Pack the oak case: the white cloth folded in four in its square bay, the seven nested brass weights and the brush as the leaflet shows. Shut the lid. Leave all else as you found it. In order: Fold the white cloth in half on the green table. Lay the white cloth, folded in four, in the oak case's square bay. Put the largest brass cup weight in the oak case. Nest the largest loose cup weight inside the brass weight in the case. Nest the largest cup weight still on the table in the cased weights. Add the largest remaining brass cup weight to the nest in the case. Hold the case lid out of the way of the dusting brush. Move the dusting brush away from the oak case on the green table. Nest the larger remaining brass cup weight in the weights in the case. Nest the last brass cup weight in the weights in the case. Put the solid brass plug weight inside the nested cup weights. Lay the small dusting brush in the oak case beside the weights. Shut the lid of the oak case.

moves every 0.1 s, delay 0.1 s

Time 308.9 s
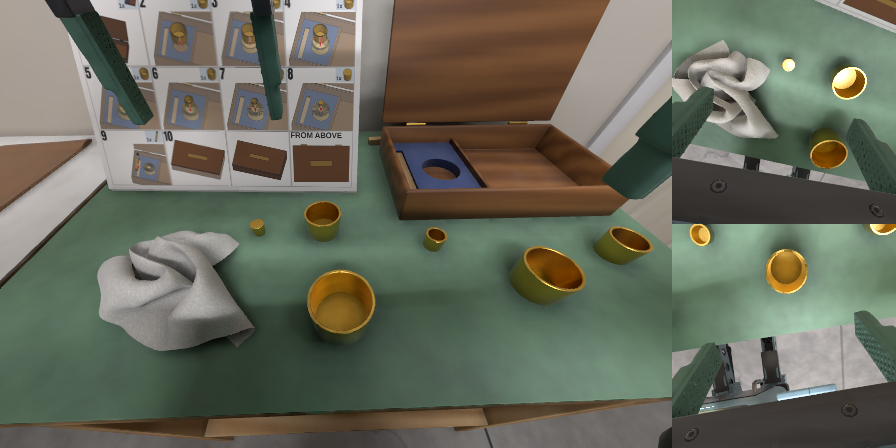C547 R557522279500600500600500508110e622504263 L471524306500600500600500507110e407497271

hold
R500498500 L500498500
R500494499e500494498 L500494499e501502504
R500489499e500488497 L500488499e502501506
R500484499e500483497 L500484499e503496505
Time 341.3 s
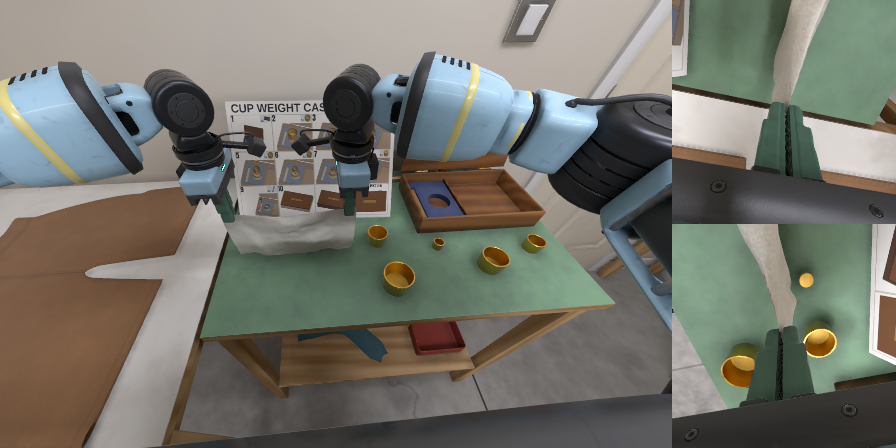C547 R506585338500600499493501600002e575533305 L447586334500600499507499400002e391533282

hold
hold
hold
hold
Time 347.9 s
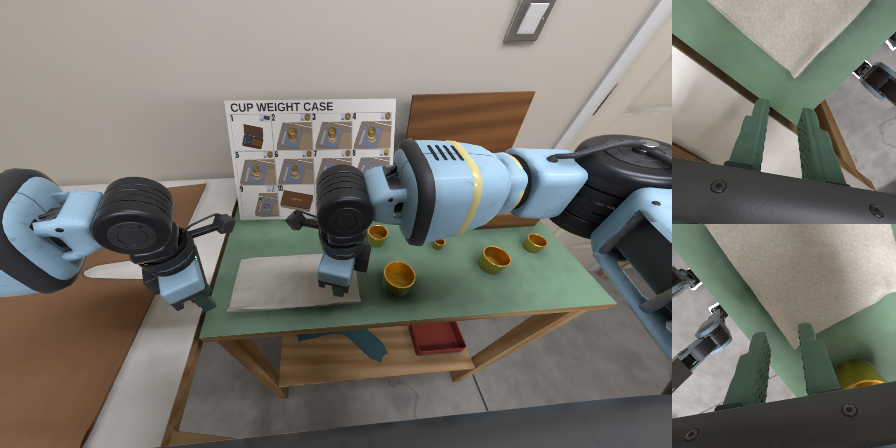C547 R501604307500600500530500596025e578543305 L440604300500600500556500417025e372542265

R485487501500523501500 L482489495500472500500
R485488501500524500500 L481489495500472500500
R484487501500524500500 L481489496500472500500
R485487500500523500500 L482489495500472500500
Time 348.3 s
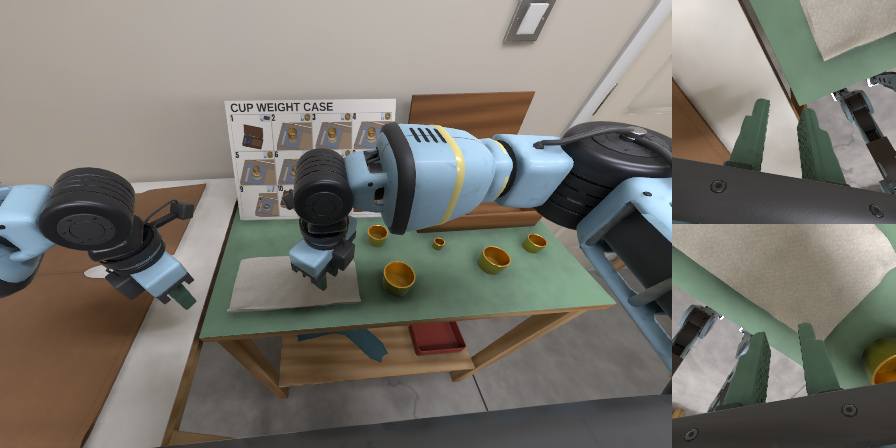C547 R494599308500600500561500579025e572540306 L431600298500600500586500448025e366540258

R485487500500523500500e485489500 L482489495500472500500
R485487501500523500500 L482489495500472501500
R485487501500523500500 L482489495500472500500
R485488500500523501500 L482490495500472500500
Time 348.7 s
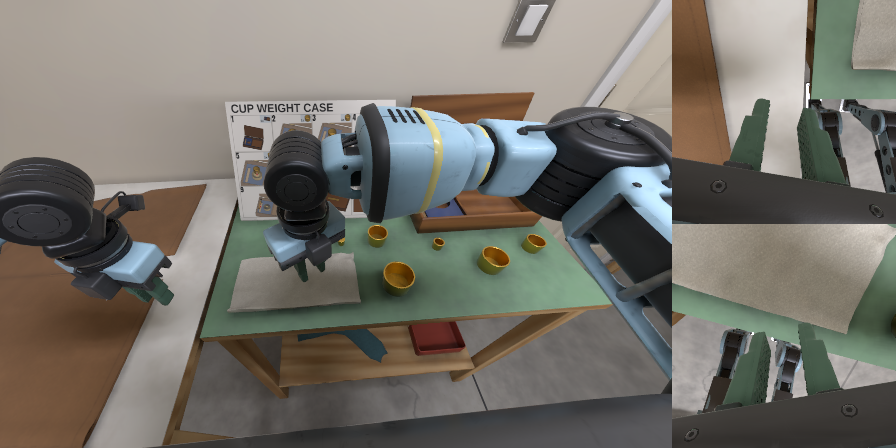C547 R488594308500600500585500553025e565536306 L424596297500600501599500488025e362539251

R485487501500523501500 L481489495500472500500
R486488501500522500500 L482489495500472500500
R486488500500521500500 L483490495500474500500e494495484
R489490500500517500500e489490498 L486492497500479500500
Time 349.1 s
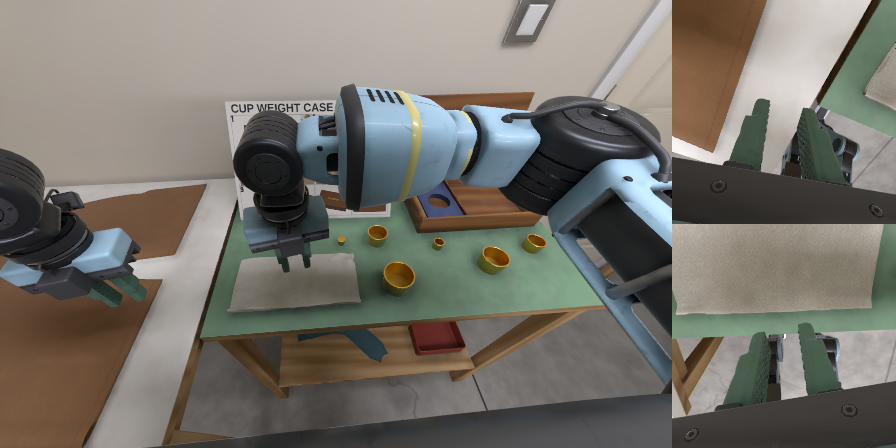C547 R481588309500600500598500522025e559534306 L416591294500600501595500530025e359539243

R493493501500512500500e493491498 L490494498500484500500
R496496501500506500500e496496499 L494496498500491500500
L498499499
hold
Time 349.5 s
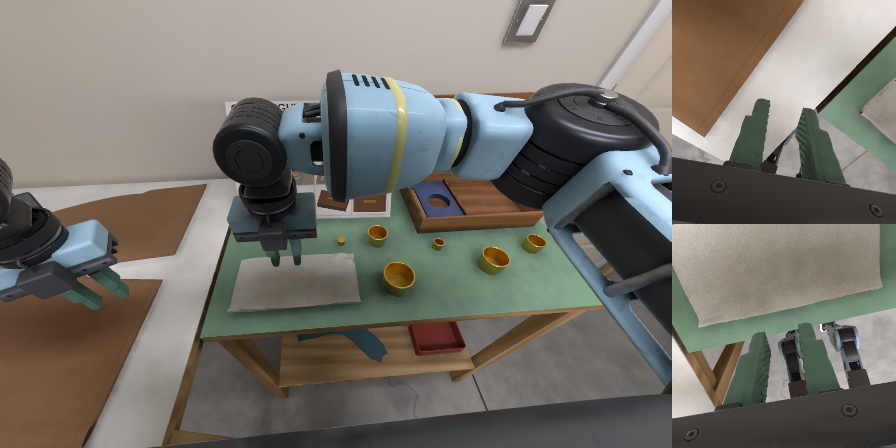C547 R479586309500600500600500507025e555531305 L412588293500600501587500549025e357537238

hold
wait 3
R501501500
hold
hold
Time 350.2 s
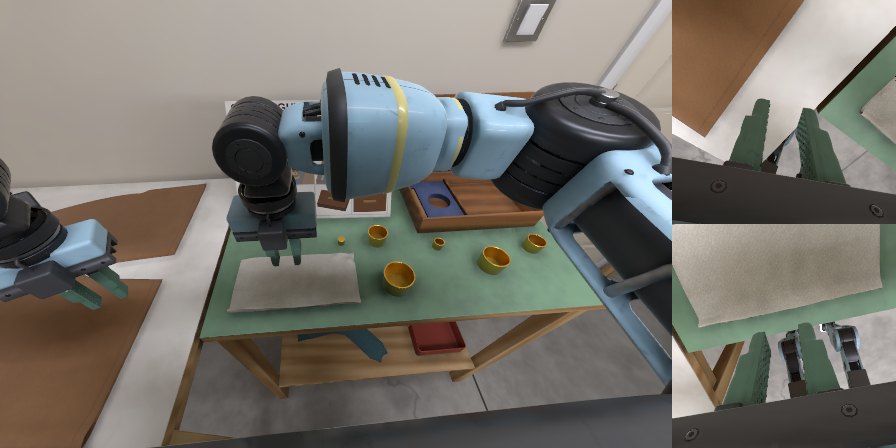C547 R479586309500600500600500507025e555531305 L412588293500600501588500548025e357537238

hold
R498514507500500500531
R496529513500499500500
R495540518500497500500
